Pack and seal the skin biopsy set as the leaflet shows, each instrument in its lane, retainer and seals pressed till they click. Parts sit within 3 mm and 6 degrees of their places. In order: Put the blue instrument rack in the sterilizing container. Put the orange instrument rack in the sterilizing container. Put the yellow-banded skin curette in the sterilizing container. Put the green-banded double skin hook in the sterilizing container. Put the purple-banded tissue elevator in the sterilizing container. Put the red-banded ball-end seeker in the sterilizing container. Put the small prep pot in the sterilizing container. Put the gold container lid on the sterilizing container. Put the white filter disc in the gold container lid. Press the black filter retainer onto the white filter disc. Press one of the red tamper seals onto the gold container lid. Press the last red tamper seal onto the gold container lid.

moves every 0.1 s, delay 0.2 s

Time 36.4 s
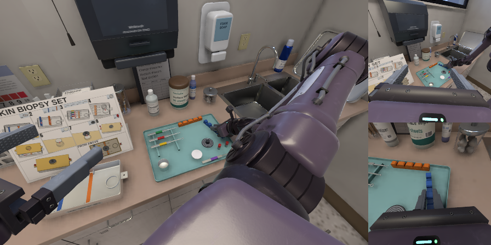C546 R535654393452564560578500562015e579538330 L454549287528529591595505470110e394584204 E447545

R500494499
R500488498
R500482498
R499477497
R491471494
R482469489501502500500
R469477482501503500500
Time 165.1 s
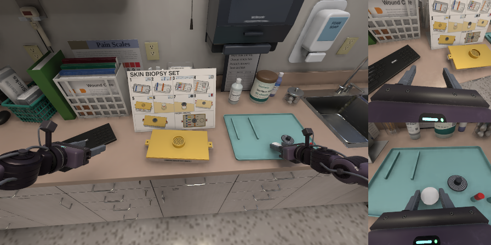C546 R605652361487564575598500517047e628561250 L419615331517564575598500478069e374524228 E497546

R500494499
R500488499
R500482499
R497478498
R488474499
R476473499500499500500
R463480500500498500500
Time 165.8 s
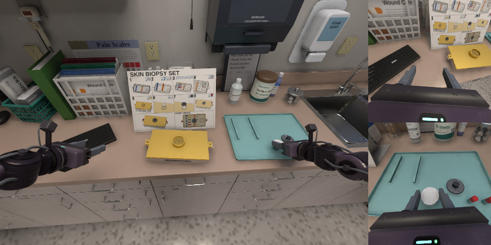C546 R604644360487564575598500517047e629557246 L419615331517564575598500478069e374524228 E497546

R453488500500497500500
R448493500
R448495499500498500500
R448496500500497500500
R449497499500497500500
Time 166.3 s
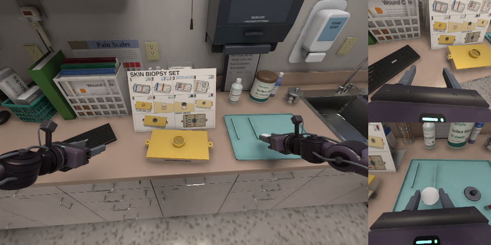C546 R581636361484564575598500521047e628559250 L419615331517564575598500478069e374524228 E497546

R448497499500498500500e493515526
R448497500500498500500
R449497500500497499500
R449498499500497499500
R448497499500497500500
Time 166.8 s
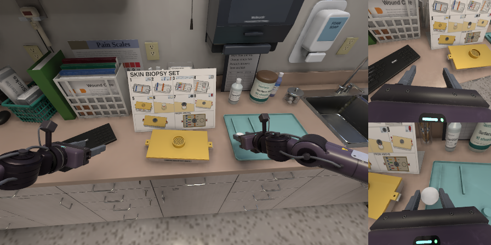C546 R553635361481565574597500525047e624568264 L419615331517564575598500478069e374524228 E497546

R448497499
R449497499500498500500
R449498499500497500500e472515534
R451498500
R453498499500498500500
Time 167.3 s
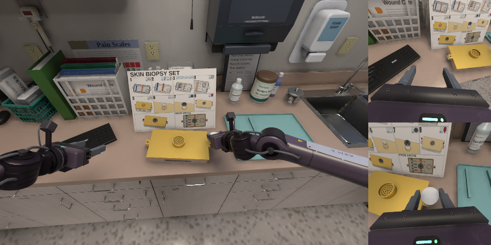C547 R524634360477565573595499530047e611578282 L419615331517564575598500478069e374524228 E497546

R457499499500498500500
R461500499500498500500
R467500499
R472501499500499500500
R478503499500499500500
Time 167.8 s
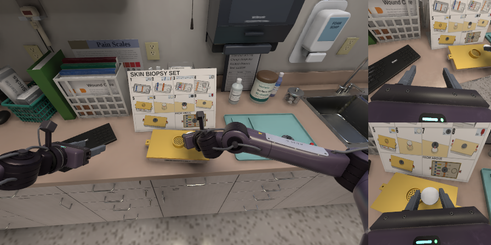C547 R500634360475565572594499534047e595586294 L419615331517564575598500478069e374524228 E497546

R484505499
R492507499
R498507498
R501504498
R502501499
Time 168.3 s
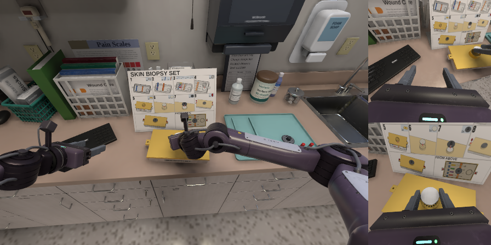C547 R491637360475565571594499534047e589588297 L419615331517564575598500478069e375524228 E497546

hold
hold
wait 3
R502500499
hold
hold
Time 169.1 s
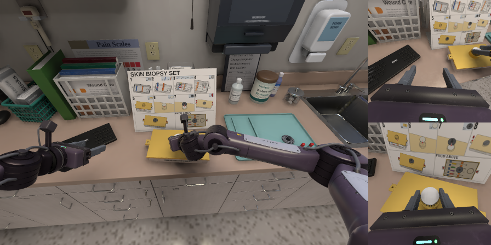C547 R491638360474565571594499535047e589588297 L419615331517564575598500478069e374524228 E497546

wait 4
R501500498
R501501497
R501502497
R501502498
R501503498
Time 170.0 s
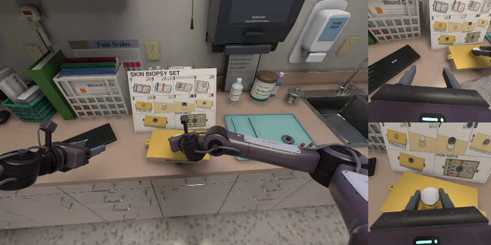C547 R491639360474565571594499535047e589588297 L419615331517564575598500478069e374524228 E497546

R501503499
R501503499
R501501499
hold
hold
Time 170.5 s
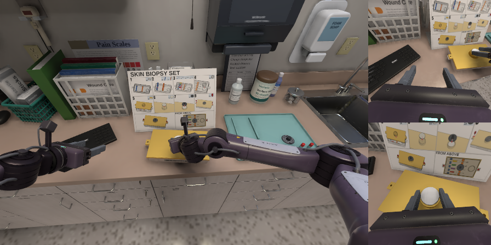C547 R491640359474565571594499535047e589588297 L419615331517564575598500478069e374524228 E497546

R501500499500500500514
hold
hold
hold
hold
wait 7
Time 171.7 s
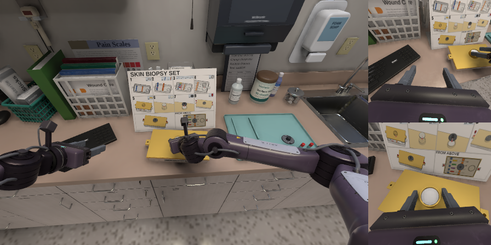C547 R491641359474565571594499535061e589588297 L419615331517564575598500478069e374524228 E497546

hold
R502490499
R504481500
R517480500
R532484501500500500496
R545490502
